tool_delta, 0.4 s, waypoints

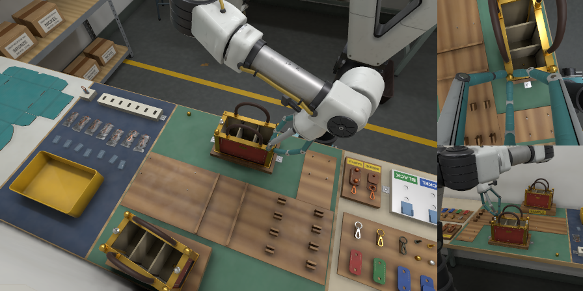R 139 606 357, -38 91 15, 83 27 48, 15, tips 0 -13 199, 12 6 198, -13 7 199. Base. Camera 740, -3 86 52, 100 4 0

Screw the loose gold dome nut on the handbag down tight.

R500501500500500370501t500499499i499499500m500501500 B500500500
